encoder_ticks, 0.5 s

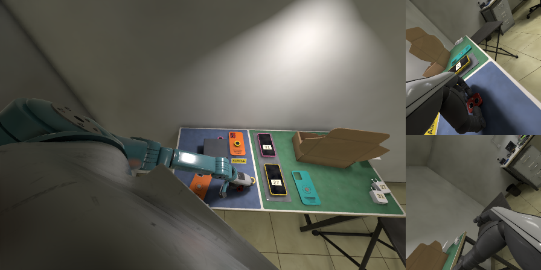R joints -13 32 -13 17 23 87 126, 202 -508 104, 81 57 11, 58 -81 -11, 96, tips 15 -12 123, 21 106 124, 4 106 125. L joints 22 26 -64 78 26 -30 11, 385 95 -5, 0 0 -100, -74 67 0, 15, tips 17 -25 106, 18 -66 107, 6 -44 72. Torso joints 479. Base. Head 42 52. Camera 80 50 729, 46 41 -79, 67 -74 0
1900,2415,1897,2245,2310,3034,3479,96,15,-12,123,21,106,124,4,106,125,2303,2348,1324,2930,2339,1704,2178,15,17,-25,106,18,-66,107,6,-44,72,479,0,0,2048,2525,2641

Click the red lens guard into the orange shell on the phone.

1899,2416,1897,2247,2310,3033,3479,96,15,-12,123,21,106,124,4,106,125,2304,2345,1323,2924,2340,1707,2177,0,17,-27,106,18,-63,106,6,-44,65,479,0,0,2048,2525,2641
